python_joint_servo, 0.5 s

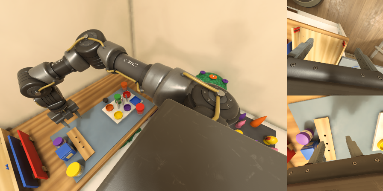R joints 97 6 -112 77 -71 11 -18, 574 -83 927, 0 0 -100, -1 -100 0, 56. L joints -8 123 4 132 -64 20 140, 334 476 1081, 0 0 -100, 0 100 0, 110. Torso joints 763. Base. Head -54 48. Camera 96 -64 1457, 39 -55 -74, -81 -58 0
right.servo_j([1.688, 0.104, -1.953, 1.344, -1.238, 0.197, -0.311])
right.gripper.move(0.056)
left.servo_j([-0.144, 2.142, 0.078, 2.301, -1.113, 0.353, 2.449])
left.gripper.move(0.110)
torso.move(0.763)
base.move(0.000, 0.000, 0.000)
head.move(-0.947, 0.833)

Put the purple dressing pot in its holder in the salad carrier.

right.servo_j([1.631, -0.204, -1.995, 0.961, -1.238, 0.292, -0.360])
left.servo_j([-0.145, 2.142, 0.080, 2.303, -1.112, 0.353, 2.452])
